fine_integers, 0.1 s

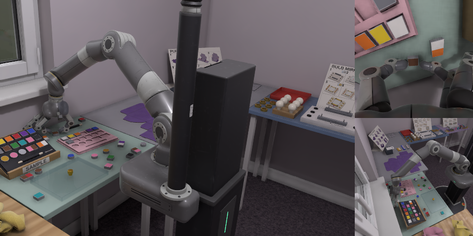R 772 -72 16, 17 -4 -98, 49 87 6, 28, tips 0 -27 158, 30 122 159, 0 25 161, -30 125 157. Base. Camera -504 877 756, 50 -78 -39, -83 -56 7
77180,-7172,1607,7622,28625,151,2790,0,-2660,15797,3034,12220,15926,0,2459,16063,-3034,12453,15700,0,0,0

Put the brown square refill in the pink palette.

77132,-7174,1438,7623,28613,153,2816,0,-2727,15804,3034,12472,15686,0,2455,16091,-3034,12443,15698,-9,1,0
